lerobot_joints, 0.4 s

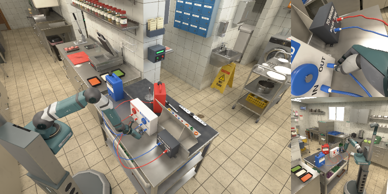R joints 55 61 103 -30 102, 439 -499 64, 86 -20 -48, -47 -70 -54, 0, tips 15 39 125, 16 56 127, 7 45 63. Torso joints 812. Base. Camera -340 -802 1138, 72 26 -64, 34 -94 1
{"j1.pos": 55.4, "j2.pos": 61.2, "j3.pos": 103.3, "j4.pos": -29.6, "j5.pos": 101.9, "grip.pos": 0, "thumb_x.pos": 15.2, "thumb_y.pos": 38.6, "thumb_z.pos": 124.8, "index_x.pos": 15.9, "index_y.pos": 55.5, "index_z.pos": 126.5, "middle_x.pos": 6.6, "middle_y.pos": 44.6, "middle_z.pos": 63.1, "t1.pos": 812.0, "forward.pos": 0.0, "left.pos": 0.0, "turn_left.pos": 0.0}

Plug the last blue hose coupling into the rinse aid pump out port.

{"j1.pos": 54.7, "j2.pos": 62.0, "j3.pos": 100.3, "j4.pos": -27.7, "j5.pos": 102.8, "grip.pos": 0, "thumb_x.pos": 18.3, "thumb_y.pos": 65.7, "thumb_z.pos": 112.9, "index_x.pos": 22.0, "index_y.pos": 25.7, "index_z.pos": 112.3, "middle_x.pos": 6.6, "middle_y.pos": 44.3, "middle_z.pos": 63.2, "t1.pos": 812.0, "forward.pos": 0.0, "left.pos": 0.0, "turn_left.pos": 0.0}
